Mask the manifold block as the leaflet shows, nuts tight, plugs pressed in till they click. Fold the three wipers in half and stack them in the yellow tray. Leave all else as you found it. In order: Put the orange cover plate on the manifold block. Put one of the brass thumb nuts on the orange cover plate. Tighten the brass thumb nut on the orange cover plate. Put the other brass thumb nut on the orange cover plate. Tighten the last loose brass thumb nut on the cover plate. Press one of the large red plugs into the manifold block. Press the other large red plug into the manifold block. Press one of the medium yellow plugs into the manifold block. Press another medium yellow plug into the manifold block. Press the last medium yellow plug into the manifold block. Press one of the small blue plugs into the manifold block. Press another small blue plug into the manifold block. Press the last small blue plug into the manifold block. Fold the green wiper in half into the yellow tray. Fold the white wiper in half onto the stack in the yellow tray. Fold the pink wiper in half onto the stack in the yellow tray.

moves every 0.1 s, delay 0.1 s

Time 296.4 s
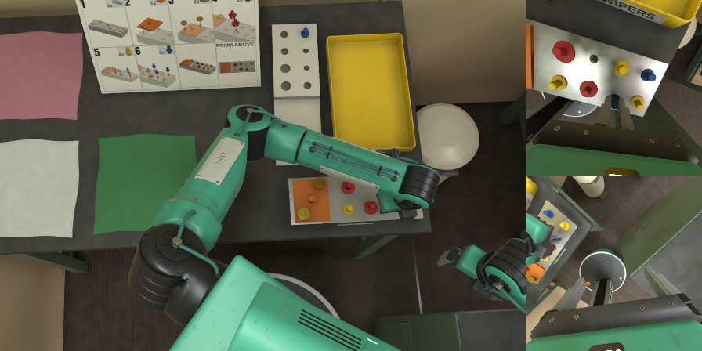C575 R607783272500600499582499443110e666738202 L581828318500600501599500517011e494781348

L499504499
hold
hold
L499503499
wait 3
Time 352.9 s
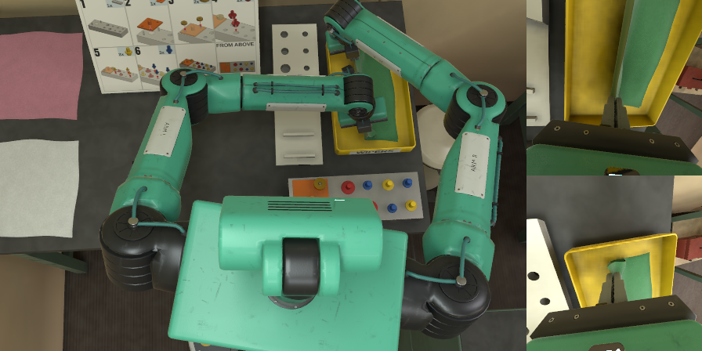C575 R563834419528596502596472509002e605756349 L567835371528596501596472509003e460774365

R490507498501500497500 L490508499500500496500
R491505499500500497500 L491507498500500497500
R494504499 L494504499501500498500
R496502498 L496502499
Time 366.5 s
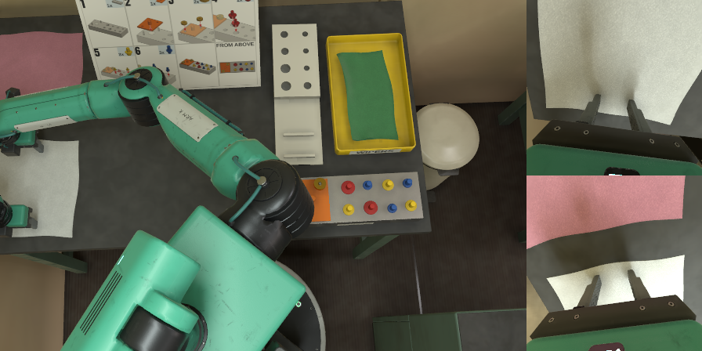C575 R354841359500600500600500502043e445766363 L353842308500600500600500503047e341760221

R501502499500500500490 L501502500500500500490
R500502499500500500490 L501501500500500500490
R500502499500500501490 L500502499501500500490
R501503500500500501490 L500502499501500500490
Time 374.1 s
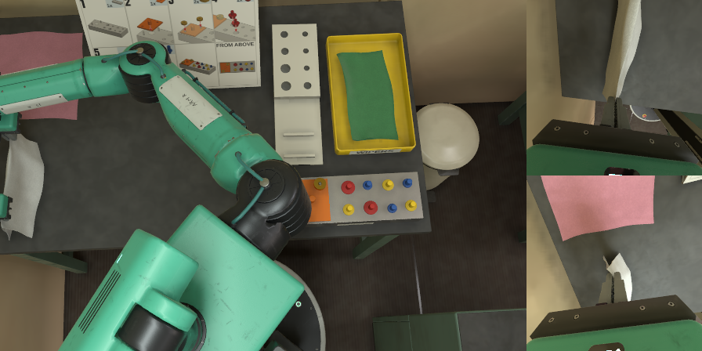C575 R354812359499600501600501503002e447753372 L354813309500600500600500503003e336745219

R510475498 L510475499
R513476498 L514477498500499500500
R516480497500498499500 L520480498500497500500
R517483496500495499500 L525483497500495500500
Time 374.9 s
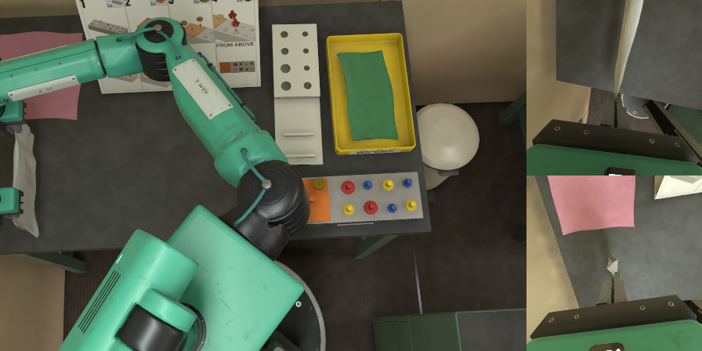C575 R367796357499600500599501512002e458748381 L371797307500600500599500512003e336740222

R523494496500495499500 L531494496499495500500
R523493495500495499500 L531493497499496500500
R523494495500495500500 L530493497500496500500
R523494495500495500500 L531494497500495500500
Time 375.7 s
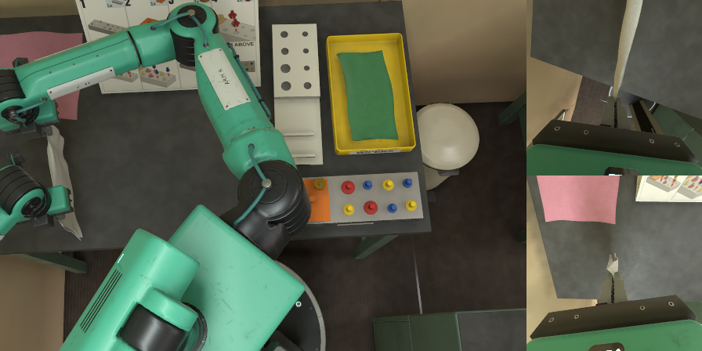C575 R386791353500600501597500526002e472748389 L397791305500600500596500527003e340741235

R521494496500496500500 L527495497500496500500e506498516
R517495496500496500500 L523495497500497500500
R512497496 L516496498500498500500
R508498497500498499500 L509498499500498500500
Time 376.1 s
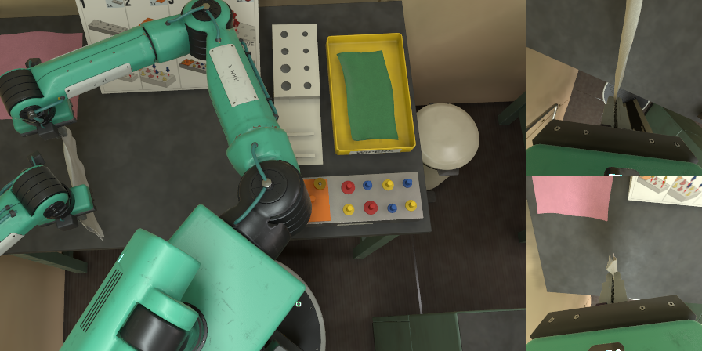C575 R394789352499600501595501532002e478747391 L408789305500600500595500532003e342741241

R503498498 L504499499
R501498498500500500500 L502499498
hold
R501499499
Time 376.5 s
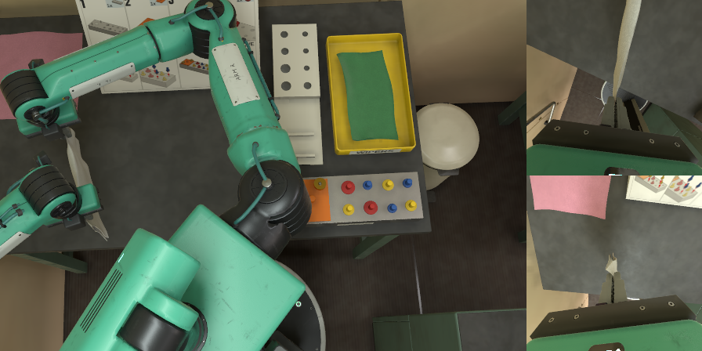C575 R396789351500600500595500533002e478747391 L410789305500600500594500533003e343741242

hold
hold
hold
R499500499 L499500499
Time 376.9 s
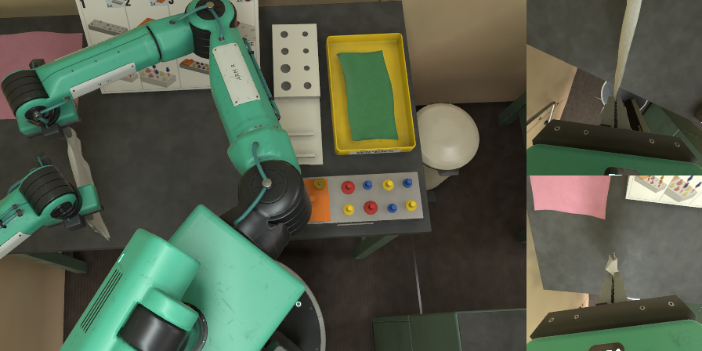C575 R396789351500600500595500532002e479747391 L410789305500600500594500533003e343741242

hold
hold
L501499498
hold
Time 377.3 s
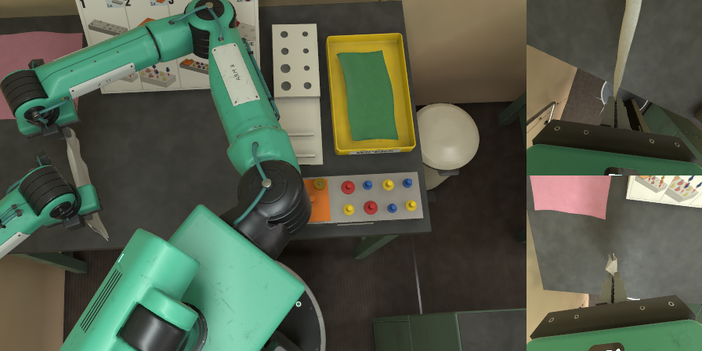C575 R395789351500600500595500533002e478747391 L409789305500600500594500533003e343741242

hold
hold
hold
hold
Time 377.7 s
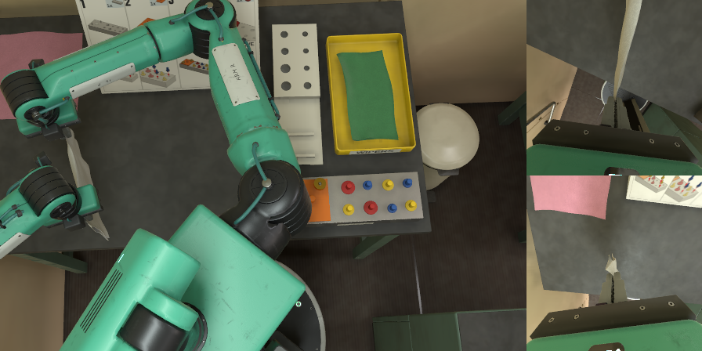C575 R395789351500600500595500533002e478747391 L410789304500600500594500533003e343741242

hold
hold
hold
hold
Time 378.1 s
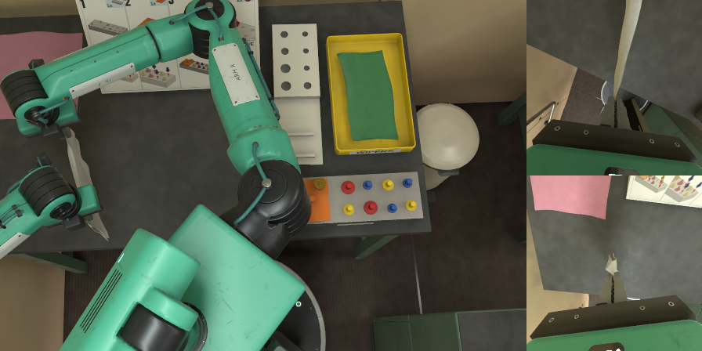C575 R395789351500600500595500533002e478747391 L410789304500600500594500533003e343741242

B500500499
B500499493
B500497484
B500494474
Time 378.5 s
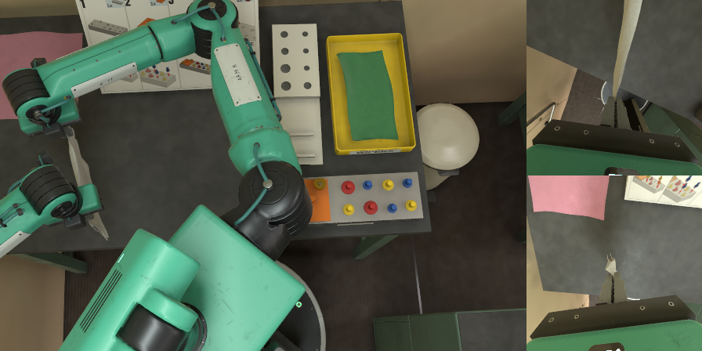C575 R398789353500600501595500530002e482747391 L411789306501600500595500531003e343741245

B501492465
B501491457
R502499500 B500489449
B500488442
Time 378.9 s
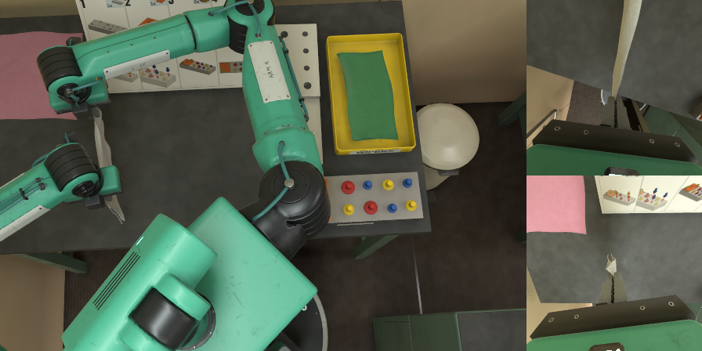C575 R416789367500600501598500518002e505747394 L423789319501600500598500518003e348741267

B500487436
B500485430
B500484426
B500484423
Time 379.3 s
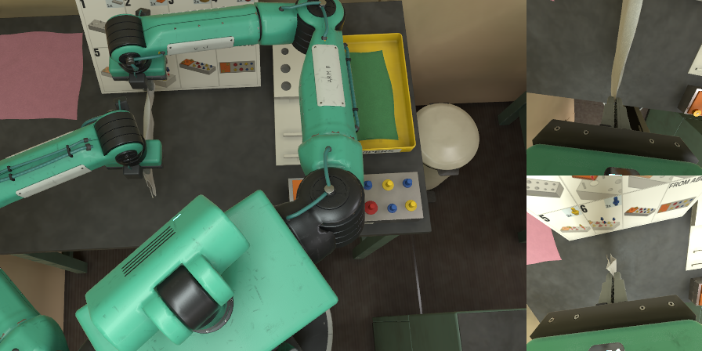C575 R449789383500600501600500497002e541747391 L445789335500600499600500498003e361741300

B500484421
B500483420
B500483419
B500484421
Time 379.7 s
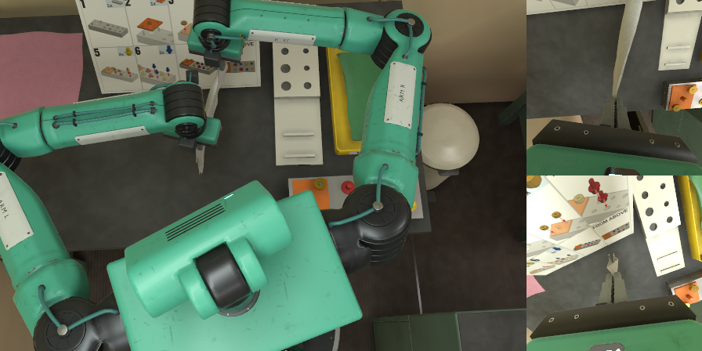C575 R490789393500600501596500473002e581747378 L475789347500600499596500473003e384741334

B500484424
B501484427
B501486431
B500487436
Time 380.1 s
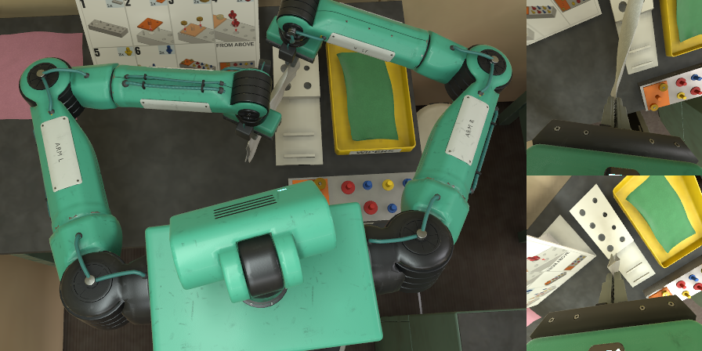C575 R529789393500600501588500452002e614747359 L504789352500600499588500452003e412741359

B500488443
B500490451
B500491458
B500493466
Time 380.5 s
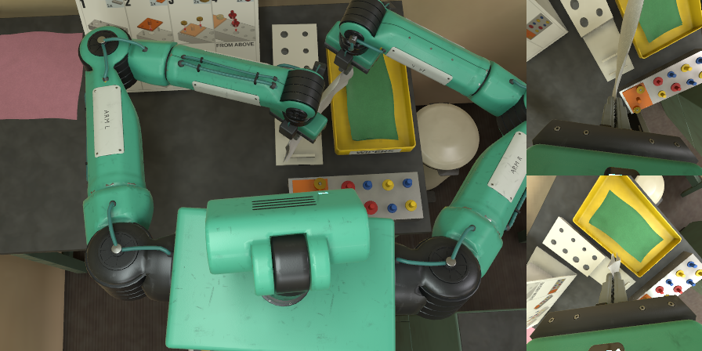C575 R556789388500600501579500439002e634747340 L524789351500600499579500439003e435741372

B501495475
B501497485
hold
hold
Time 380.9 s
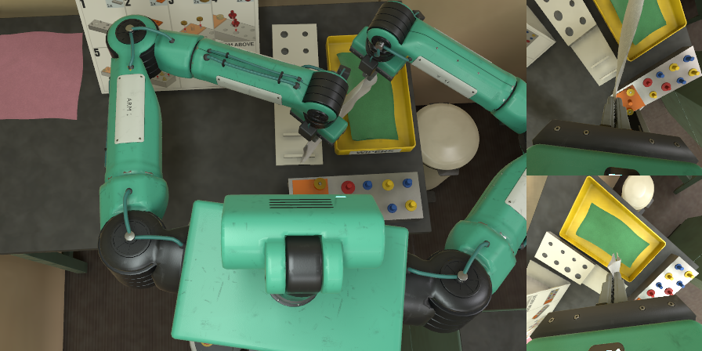C575 R564789386500600501576500435002e640747334 L531789350500600499576500435003e443741376

hold
hold
R500499499
hold
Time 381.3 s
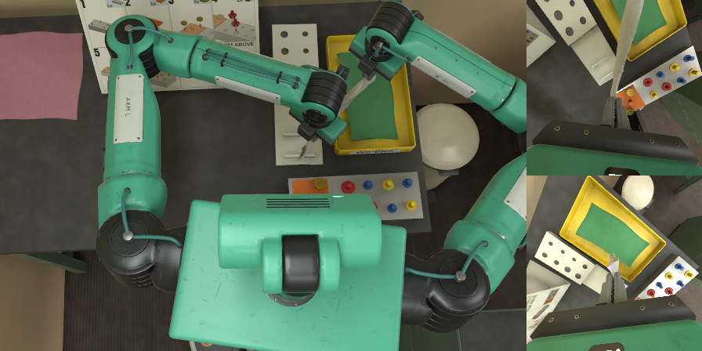C575 R564789386500600501576500435002e640747334 L530789350500600499576500435003e442741376

hold
hold
hold
hold
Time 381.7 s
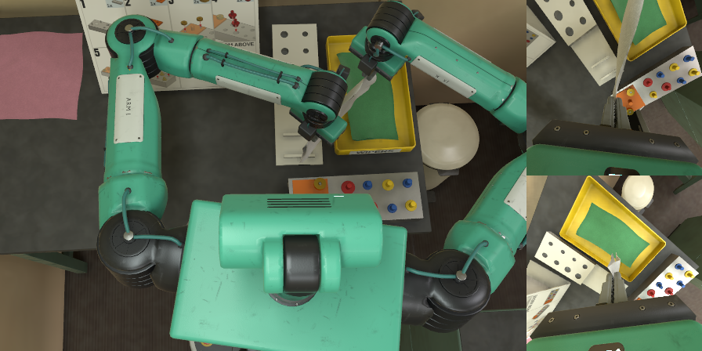C575 R564789386500600501576500435002e640747334 L530789350500600499576500435003e442741376

hold
hold
hold
hold
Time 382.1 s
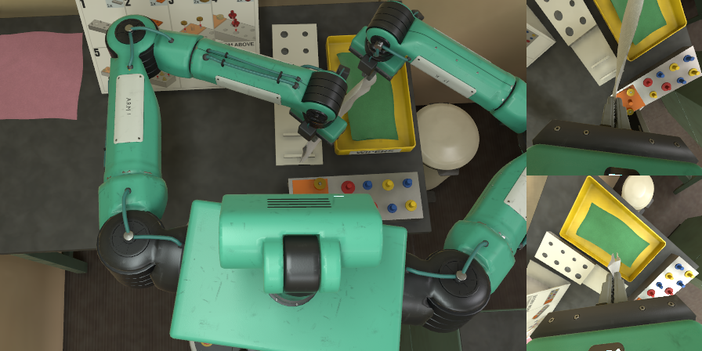C575 R564789386500600501576500435002e640747334 L530789350500600499576500435003e442741376

R501499501500499500500 L502499500
R502500504499498500500 L506500501500498500500
R505500508499496500500 L511500502501496500500
R507500511500493500500 L515501504501494500500
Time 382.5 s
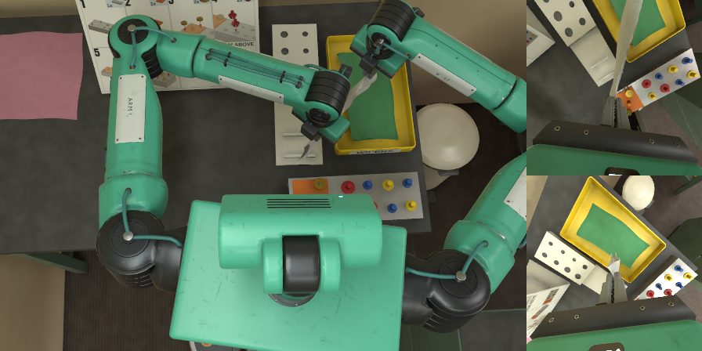C575 R565789388500600499578500438002e640747335 L533790351500600500578500438003e445741376

R509500514501492500500 L520501505500492499500
R510501515501491499500 L523501506500490499500
R510501516501490499500 L524501506500490500500
R509501517500490500500 L524501506500490500500
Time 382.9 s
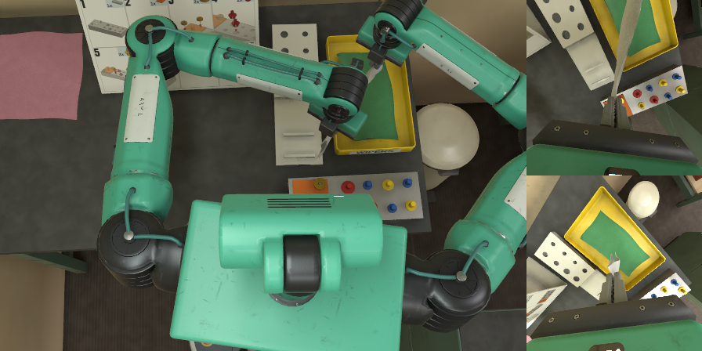C575 R569790395500600500586500449002e640746335 L543790354500600500586500449003e454742376

R509500516500490500500 L524501507500490500500
R509500515501490499500 L523501507500490500500
R509501515501490499500 L523501507501490499500
R508501515501490500500 L524501508501490499500
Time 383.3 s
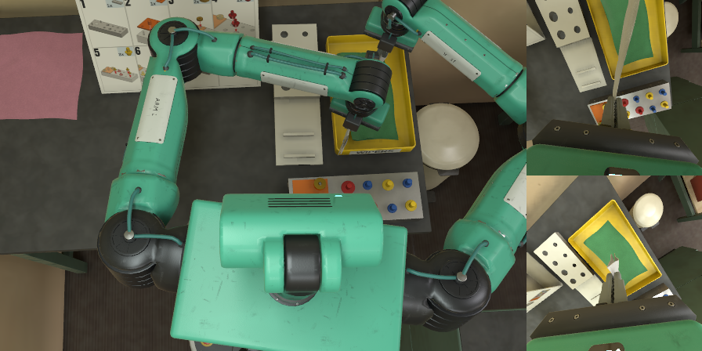C575 R574791402500600500593500463002e639745336 L554791358500600500593500463003e464743375

R508500515501490500500 L525501508500490500500
R508500515500490499500 L525501508500490500500
R508501515500490499500 L524501508500490499500
R508501514501490500500 L524501509500490499500e523498495
